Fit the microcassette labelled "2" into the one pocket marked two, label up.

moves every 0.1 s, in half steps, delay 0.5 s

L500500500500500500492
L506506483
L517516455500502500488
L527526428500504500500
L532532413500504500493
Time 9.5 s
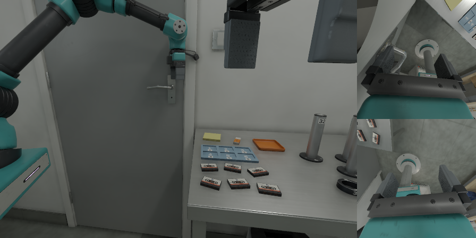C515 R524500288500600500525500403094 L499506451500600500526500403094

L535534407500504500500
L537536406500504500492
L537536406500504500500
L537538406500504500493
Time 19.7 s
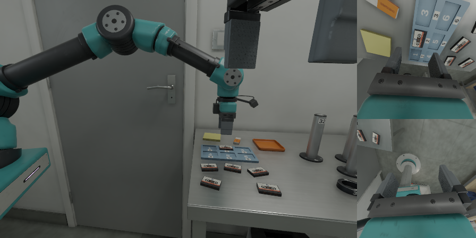C515 R524500288500600500525500403094 L543548399501600500488500401063

hold
hold
hold
hold
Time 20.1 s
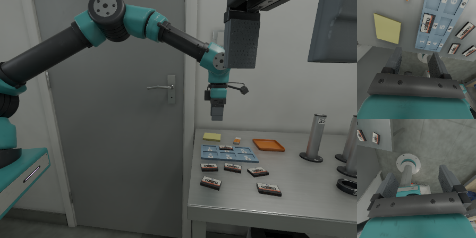C515 R524500288500600500525500403094 L538541403500600500488500401063

hold
hold
hold
hold
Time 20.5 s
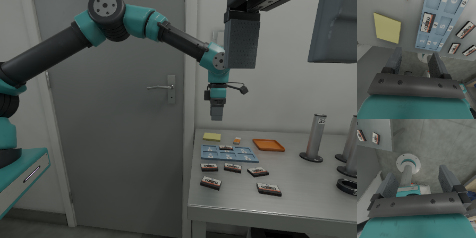C515 R524500288500600500525500403094 L537541403500600500488500401063

hold
hold
hold
hold
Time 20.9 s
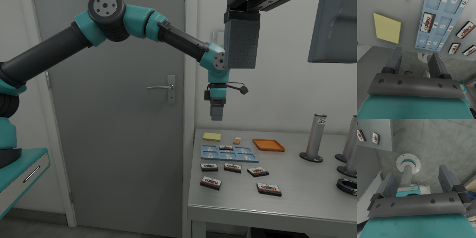C515 R524500288500600500525500403094 L537541403500600500488500401063

done
